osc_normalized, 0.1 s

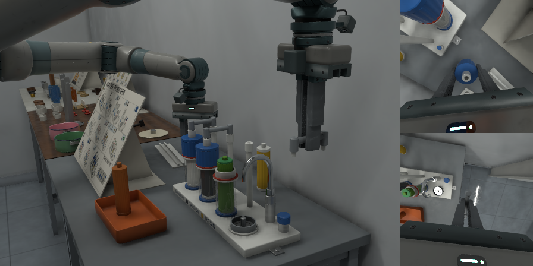R 753 -219 253, 0 0 -100, 30 -95 0, 10. L 624 319 62, 0 0 -100, -88 47 0, 57. Base. Camera 476 -868 468, 13 95 -27, 99 -15 -4

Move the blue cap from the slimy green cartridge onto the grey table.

[0.000, 0.000, 0.000, 0.000, 0.000, 0.000, 1.00, 0.000, -0.001, -0.057, 0.000, 0.000, 0.000, 0.27, 0.000, 0.000, 0.000]
